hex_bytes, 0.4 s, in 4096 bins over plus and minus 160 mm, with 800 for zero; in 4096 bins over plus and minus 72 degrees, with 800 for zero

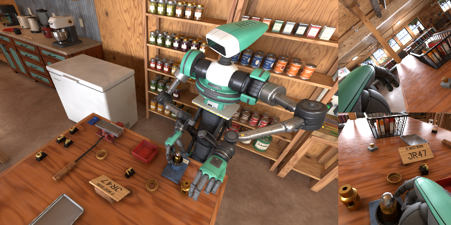R 79 715 524, 27 79 -55, -90 0 -44, 48, tips 15 3 124, 16 90 125, 6 43 74, -10 40 66, -21 39 60. L 123 552 271, -34 81 -47, 49 58 65, 46, tips 15 -16 124, 24 -77 125, 6 -77 125, -10 -40 66, -22 -39 59. Base. Camera 794, 4 62 78, 100 -6 0

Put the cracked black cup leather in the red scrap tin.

8058038238008008008FA7FF84C8007F37B1800800800800800800800800800800800800800800800800867800800800800800800800800800800800800800800800800800800
